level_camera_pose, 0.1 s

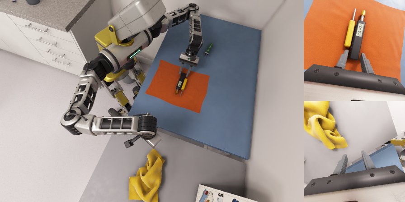R 4 738 164, 0 100 0, -74 0 67, 44. L 230 835 602, -18 87 -47, -93 0 37, 37. Base. Camera 1719, 3 90 44, 100 -3 0
R501685291500600500426500567044 L558709400482587453407500537037 B500500500

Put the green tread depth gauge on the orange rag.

L558705400482587453407500536037
